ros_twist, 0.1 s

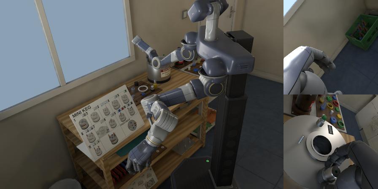R 305 -684 193, 0 0 -100, -98 -20 0, 28, tips 15 24 124, 24 67 125, 6 68 125, -10 42 56, -22 42 51. L 444 501 258, 0 0 -100, -95 -33 0, 45, tips 15 -17 124, 24 -76 126, 7 -77 125, -10 -40 66, -21 -39 60. Base. Camera 406 1125 979, 1 -85 -52, -100 4 -8

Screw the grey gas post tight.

right_twist: {linear: {x: -0.001, y: 0.005, z: 0.004}, angular: {x: 0.00, y: 0.02, z: 0.05}}
right_gripper: {position: 0.013}
right_thumb: {thumb_x: -0.006, thumb_y: -0.033, thumb_z: 0.009}
right_index: {index_x: 0.005, index_y: 0.025, index_z: 0.002}
right_middle: {middle_x: 0.002, middle_y: 0.025, middle_z: 0.010}
right_ring: {ring_x: 0.000, ring_y: 0.000, ring_z: 0.000}
right_little: {little_x: 0.000, little_y: 0.000, little_z: 0.000}
left_twist: {linear: {x: 0.000, y: 0.000, z: 0.000}, angular: {x: 0.00, y: 0.00, z: 0.00}}
left_gripper: {position: 0.044}
left_thumb: {thumb_x: 0.000, thumb_y: 0.000, thumb_z: 0.000}
left_index: {index_x: 0.000, index_y: 0.000, index_z: 0.000}
left_middle: {middle_x: 0.000, middle_y: 0.000, middle_z: 0.000}
left_ring: {ring_x: 0.000, ring_y: 0.000, ring_z: 0.000}
left_little: {little_x: 0.000, little_y: 0.000, little_z: 0.000}
cmd_vel: {linear: {x: 0.000, y: 0.000}, angular: {z: 0.00}}
